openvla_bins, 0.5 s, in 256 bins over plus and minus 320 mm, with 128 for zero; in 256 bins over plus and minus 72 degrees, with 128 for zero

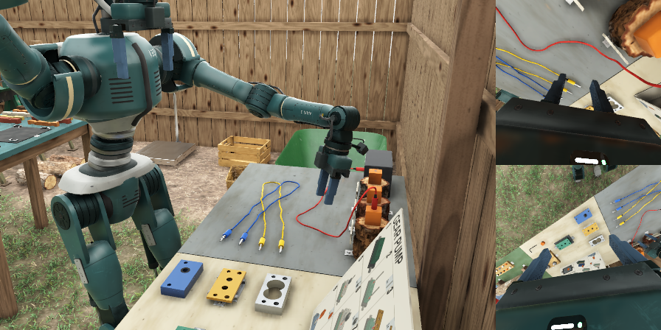R -200 -191 883, 1 94 35, 56 -29 78, 110. L 201 80 1173, -18 94 31, 22 34 -91, 47. Base. Camera 626, -1 -94 -35

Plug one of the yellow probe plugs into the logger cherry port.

128 128 128 128 128 128 255 121 133 130 126 189 125 108 128 128 128
